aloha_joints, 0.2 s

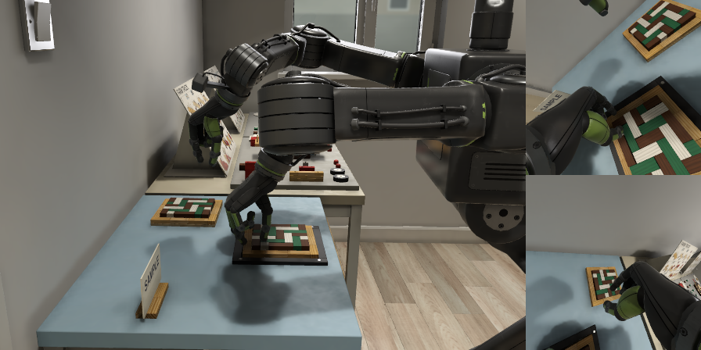R joints 104 16 -101 90 69 -95 109, 544 -62 165, 0 0 -100, 81 -59 0, 12, tips 15 28 124, 15 65 126, 7 44 74, -10 41 66, -21 40 59. L joints 92 24 -106 113 -121 79 -78, 430 40 36, -19 -2 -98, -98 -11 19, 13, tips 15 -27 124, 15 -67 126, 6 -42 72, -10 -41 64, -21 -39 58. Torso joints 321. Base. Camera 318 912 419, 10 -95 -28, -99 -11 1
[1.608, 0.418, -1.849, 1.974, -2.109, 1.385, -1.364, 0.13, 0.015, -0.027, 0.124, 0.015, -0.067, 0.126, 0.006, -0.042, 0.072, -0.010, -0.041, 0.064, -0.021, -0.039, 0.058, 1.817, 0.274, -1.755, 1.578, 1.198, -1.666, 1.901, 0.12, 0.015, 0.028, 0.124, 0.015, 0.065, 0.126, 0.007, 0.044, 0.074, -0.010, 0.041, 0.066, -0.021, 0.040, 0.059, 0.321, 0.000, 0.000, 0.000]

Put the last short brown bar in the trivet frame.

[1.624, 0.423, -1.837, 1.982, -2.088, 1.395, -1.371, 0.33, 0.015, -0.009, 0.124, 0.015, -0.084, 0.125, 0.006, -0.043, 0.074, -0.010, -0.041, 0.066, -0.021, -0.039, 0.060, 1.817, 0.274, -1.755, 1.578, 1.198, -1.666, 1.902, 0.31, 0.015, 0.011, 0.124, 0.015, 0.083, 0.126, 0.006, 0.044, 0.075, -0.010, 0.041, 0.067, -0.021, 0.039, 0.059, 0.321, 0.000, 0.000, 0.000]
